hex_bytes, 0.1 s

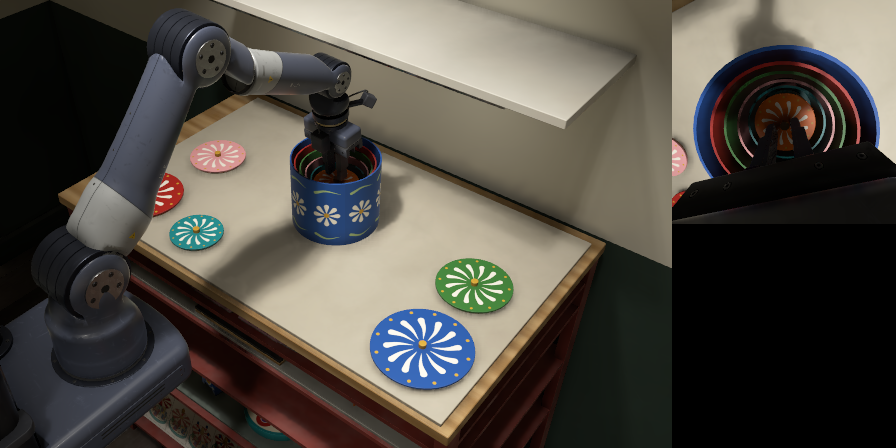R 1 911 1270, 7 99 8, 74 0 -68, 21. Base. Camera 1038, 0 64 77, 100 0 0

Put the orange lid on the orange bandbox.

79E7AB7368048017D6CE4800800800
